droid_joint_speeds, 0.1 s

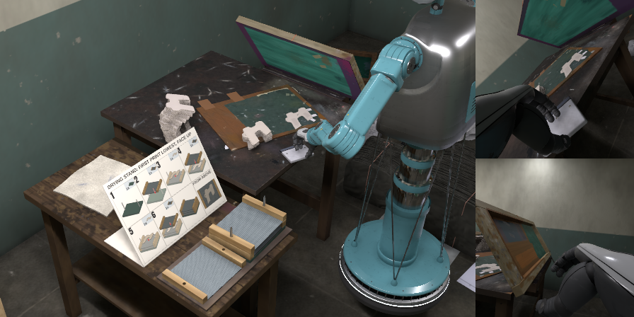R joints -66 50 15 114 19 28 58, 245 -343 197, 43 61 -67, 89 -18 42, 55, tips 15 11 124, 21 82 126, 4 82 126. L joints 1 62 -48 115 -9 -29 62, 348 257 92, 16 -7 -98, -92 36 -18, 36, tips 15 -21 124, 21 -73 125, 4 -72 125. Torso joints 369. Base. Camera -662 1903 1500, 50 -62 -60, -77 -63 1

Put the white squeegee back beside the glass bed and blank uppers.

[0.00, 0.00, 0.00, 0.00, 0.00, 0.00, 0.00, 0.42, 0.000, 0.000, 0.000, 0.000, 0.000, 0.000, 0.000, 0.000, 0.000, -0.06, -0.11, 0.03, -0.03, -0.05, -0.21, 0.04, 0.62, 0.000, 0.000, 0.000, 0.000, 0.000, 0.000, 0.000, 0.000, 0.000, 0.000, 0.000, 0.000, 0.00]
